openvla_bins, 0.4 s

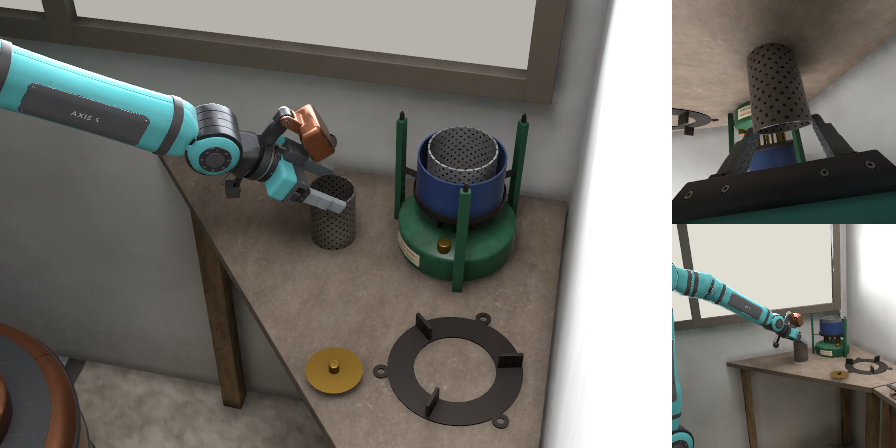R -9 -57 1610, 78 30 54, -23 -67 70, 74. Camera 1184, -2 -72 -70

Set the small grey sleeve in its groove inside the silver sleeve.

137 92 87 128 130 131 142
